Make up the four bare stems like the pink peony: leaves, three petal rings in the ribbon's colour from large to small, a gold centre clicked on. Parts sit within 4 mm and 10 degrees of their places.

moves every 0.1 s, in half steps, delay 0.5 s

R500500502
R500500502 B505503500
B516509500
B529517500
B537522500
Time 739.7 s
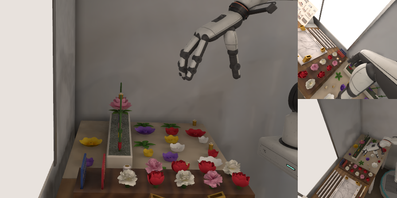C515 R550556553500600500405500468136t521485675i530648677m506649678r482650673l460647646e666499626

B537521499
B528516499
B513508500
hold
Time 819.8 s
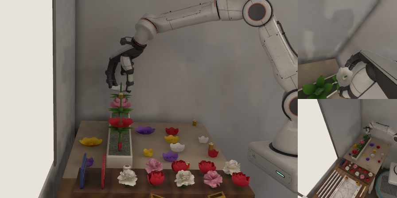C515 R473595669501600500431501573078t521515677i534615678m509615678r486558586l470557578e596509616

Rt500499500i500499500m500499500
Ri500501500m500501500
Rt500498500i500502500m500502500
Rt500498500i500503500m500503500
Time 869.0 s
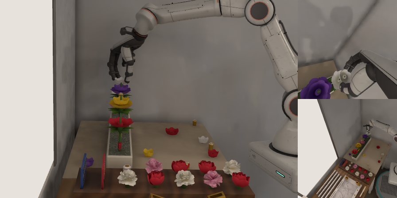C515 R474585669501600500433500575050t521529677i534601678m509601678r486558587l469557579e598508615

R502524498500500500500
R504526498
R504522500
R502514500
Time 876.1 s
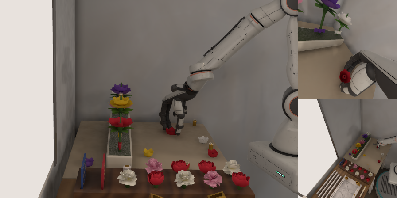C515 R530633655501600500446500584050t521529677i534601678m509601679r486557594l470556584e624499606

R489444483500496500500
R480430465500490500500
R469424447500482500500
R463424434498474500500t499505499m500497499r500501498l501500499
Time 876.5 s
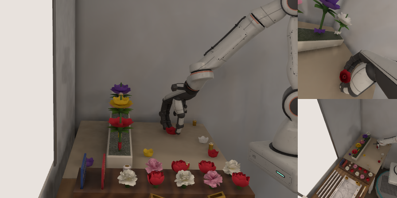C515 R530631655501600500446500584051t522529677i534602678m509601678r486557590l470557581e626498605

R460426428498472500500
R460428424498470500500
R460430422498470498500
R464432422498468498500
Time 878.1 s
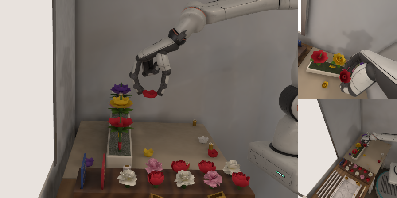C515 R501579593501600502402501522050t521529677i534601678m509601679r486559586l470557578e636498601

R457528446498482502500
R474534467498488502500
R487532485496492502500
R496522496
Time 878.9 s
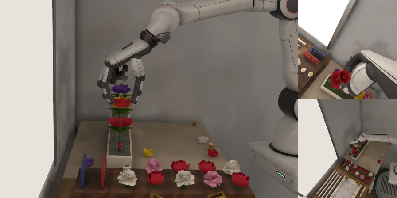C515 R481582565501600502400501490050t521529677i534601678m509601679r486559586l470557578e614501596

hold
hold
R502498502
hold
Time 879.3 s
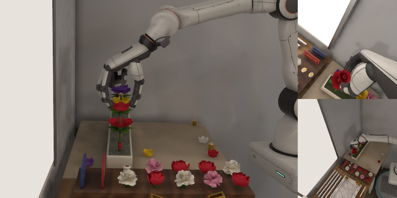C515 R481585565501600500401501489050t521529677i534601678m509601678r486559586l470557578e613501596

hold
R502502502
R502506502
R502510502
R502512502
R502516502
R502520502
R502524500
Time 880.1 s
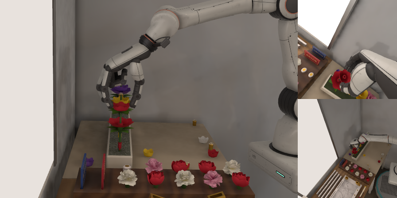C515 R481585565500600500401500489050t521529677i534601678m509601678r486559586l470557578e613501596

R502526500
R502522502
R502516502
R502506502
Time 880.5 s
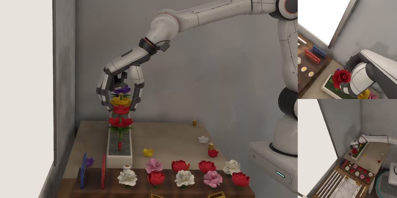C515 R481588565500600500401500489050t521529677i534601678m509601678r486559586l470557578e612502596

R502502500t500503499m500498499
Rt500501500i500499500m500499500
Rt500499500i500501500m500501500
Rt500499500i500502500m500502500
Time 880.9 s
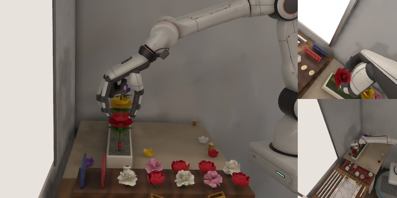C515 R481594565501600500401501489050t521529677i534601678m509601678r486559586l470557578e611502595

Rt500499500i500503500m500502500
Rt500498500i500503500m500503500
Rt500495500i500506500m500507500r500500502l500500501
Rt500493500i500508500m500509500r500500503l500499503
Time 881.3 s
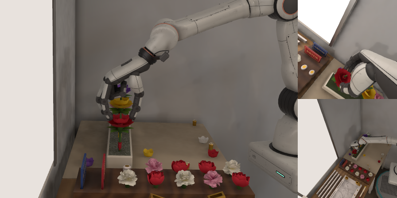C515 R481595565500600500401500489051t521529677i534601678m509601678r486559586l470557578e611502595

Rt500495500i500506500l501498504
Rt500498500r500500503l501498504
Rr500500503l500500503
Rr500500503l500500502
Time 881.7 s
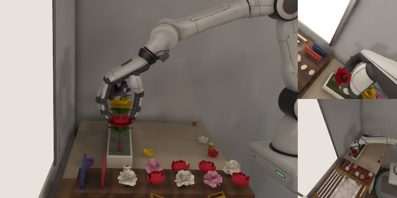C515 R481595565500600500401500489055t521527677i534604678m509603678r486559586l470557578e611502595

Rm500499499r500499502
Rr500499502
hold
hold
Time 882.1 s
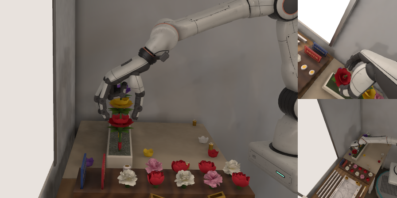C515 R481595565500600500401500489069t521521677i534612678m509612679r486558590l470555582e611502595

R502484502
R502466502
R500438500l500500501
R496422496t500503500i500497500m500498500
R487426489502506500500t500505500i500494500m500495500
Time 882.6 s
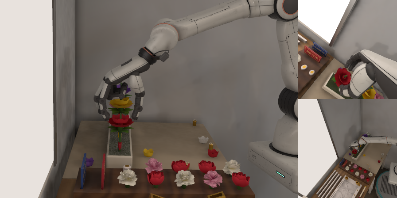C515 R481595565500600500401500489069t521521677i534612678m509611678r486557593l470555584e611502595

R481450479502512498500t500505500
R474484467502516496500t500505500i500494500m500496501
R468512455504520496500t500504500m500496501
R469542441504526496500t500504500i500497500m500496500
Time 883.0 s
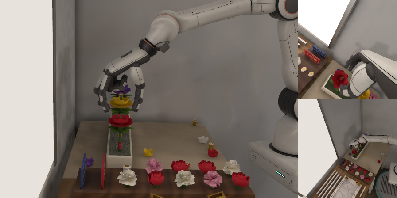C515 R481586565500600500401500490069t521521677i534612678m509611678r486557594l469555585e612502596

R473562433504532496500i500497499m500498499r500500499l501500499
R479572439506534496500t500503499m500498499r500500496l501501497
R482572453506530498500t500501500i500501500m501500500r499500500l501500500
R479566483504526498500i500502500m500500501r500500502l500500501
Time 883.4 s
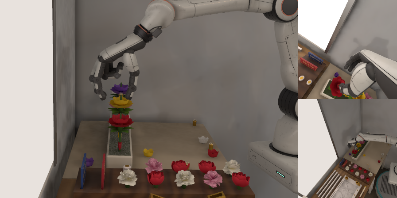C515 R476578559502600501400502499056t521527677i534604678m509605678r486557594l469555585e608503593

R475558513502524496500
R464554546500526496500
R455558566500528496500
R455566572502520496500
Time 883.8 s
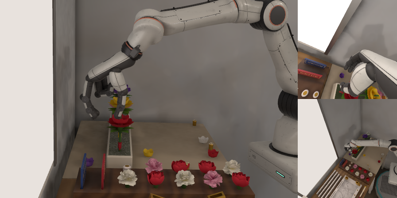C515 R470591546507600504403506523049t521531676i534601677m509602678r486557591l470556583e595511584

R463570568502510498500
R474572551
R484570533
R495552514
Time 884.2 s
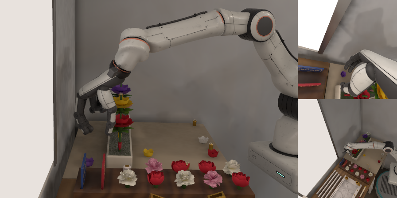C515 R463605551511599504410508543050t521531677i534603678m509602678r486557594l470555585e585519579

R500534504
R502512500
hold
hold
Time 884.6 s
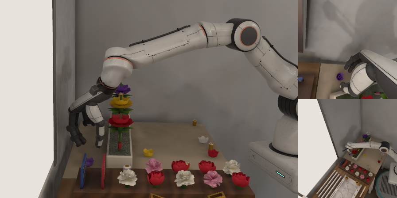C515 R456620564514599503414510549050t521531677i534603678m509602679r486557594l470555585e575527581

hold
R502510500
R502522500
R502526502
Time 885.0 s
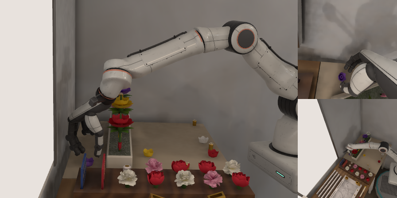C515 R455627565513599504413509549050t521531677i534603678m509602679r486557594l470555585e573529581

R502520502
R502514502
R500508500
hold
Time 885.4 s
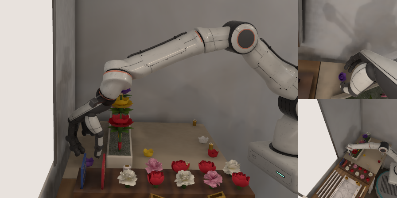C515 R455629564513599504413509549050t521531677i534603678m509602679r486557594l470555585e573529581

hold
Rt500503500i500499501m500496500
Rt500509500i500493501m500490500
Rt500512500i500488500m500487499
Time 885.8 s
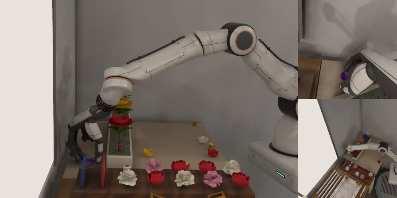C515 R455633565513599504413509549050t521531677i534603678m509602679r486557594l470555585e572531580

Rt500512500i500486500m500493500
Rt500499500i500493500m500499500
Rt500502499i499499499m500498499
R502498502t501505498m500497498r500500497l500500498
R502486502r500500496l501500496
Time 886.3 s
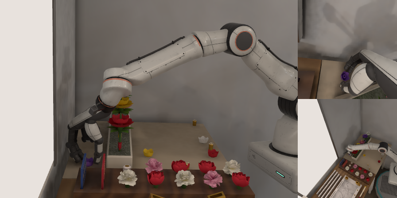C515 R455633564513599504413509549043t521534677i534600679m509597679r486557594l470555585e572531580

R502470502t501506499i500498500m500497500r500500496
R502442502m500497500r500500496l501501497
R502422502
R504404506t500505499r499501497l500501498
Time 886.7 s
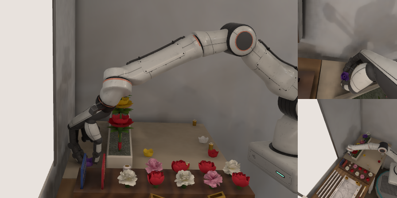C515 R455633564513599504413509549032t521538677i534591679m509591678r486557594l470555585e572531580

R504400510
R507396516500496500500
R509398520500490500500
R513396529500480500500
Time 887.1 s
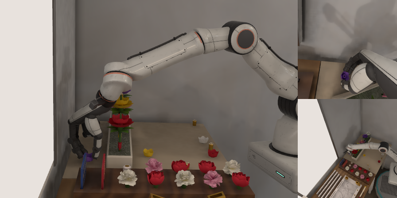C515 R455627565512599504413509549031t522540677i534592678m509591679r486557589l470556580e573529581

R518402535500472498500
R522410549500468498500
R527424561500466500500
R532440575500466500500
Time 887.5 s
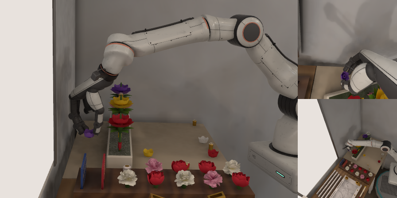C515 R456606566512599504413509548031t522540677i534592678m509591678r486558587l470557578e578523583

R534456582498466500500
R536476590498466500500
R537486596500466500500
R533490599500470498500
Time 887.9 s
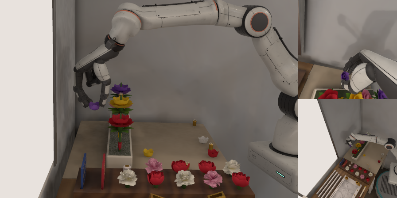C515 R459585574511599506405509530031t522540677i534592678m509591678r486558586l470557578e586515589

R527490601500474498500
R521490605500484500500
R515492603
R515496601
